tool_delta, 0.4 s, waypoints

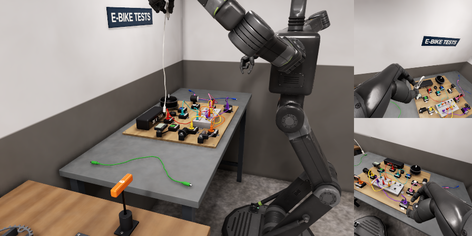R 422 336 1685, -15 89 -43, -95 0 32, 11, tips 15 29 125, 15 65 126, 6 44 74, -10 41 66, -21 39 60. L -36 -20 1075, 26 71 66, 93 0 -37, 2, tips 15 -35 124, 16 -58 126, 7 -45 63, -10 -43 56, -22 -42 51. Base. Camera 1421, -1 35 94, 100 2 0

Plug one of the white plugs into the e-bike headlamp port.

R500500500500500500501t500500500i500501500m500500499r500500500l501499499 L511504503500500500498t501492498i501509497m500500501r500500500l500500500 B500500500
